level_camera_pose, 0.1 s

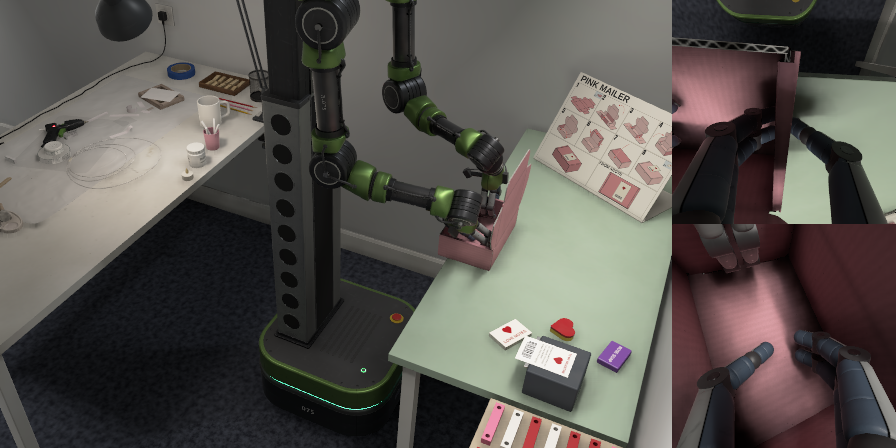R 384 1228 1552, 53 79 30, 69 -20 -70, 22, tips 0 -20 146, 12 19 147, -12 19 146. L 442 1225 1678, 7 100 -7, 50 2 87, 8, tips 0 12 145, 12 -14 147, -12 -13 146. Base. Camera 2052, 0 60 80, 100 0 0
R596807638553579530569480430022t500500500i500500500m500500500 L611806669507600493550502587008t500500500i500500500m500500500 B500500500

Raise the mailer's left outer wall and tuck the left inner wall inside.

R596809638553580529568479430030t500493503m500500501 L611805669507599493549503587015t500504500i500496500m500496500
